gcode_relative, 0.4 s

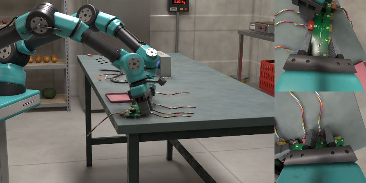R 838 -91 22, 32 3 -95, 10 -100 0, 29. L 777 10 28, 14 -82 -55, -99 -10 -11, 51. Camera 1399 -1726 487, -34 92 -22, 94 35 1

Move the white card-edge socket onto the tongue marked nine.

T1 G91 G1 X14.0 Y3.0 Z0.5 A-0.1 B0.1 C1.9 S18.4
T2 G91 G1 X0.0 Y0.1 Z-0.5 A0.0 B0.0 C0.0 S37.8
